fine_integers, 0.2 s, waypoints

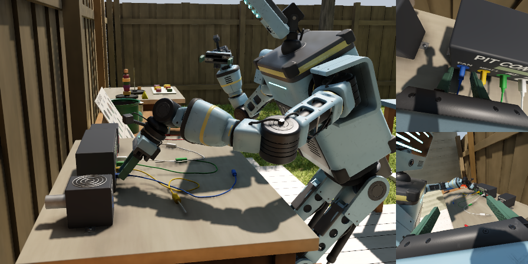R 325 -340 1157, 35 93 -7, 93 -35 6, 110. L 714 274 899, 62 0 -78, 0 -100 -1, 40. Base. Camera 688 1341 1281, -17 -96 -25, -99 17 0
32516,-33997,115666,-15113,-11125,-14696,11000,71438,27426,89935,-29611,47,-10311,3976,0,0,0

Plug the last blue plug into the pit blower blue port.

32509,-33996,115669,-15112,-11125,-14696,11000,70776,27488,91067,-29625,116,-10315,3976,9,-1,0
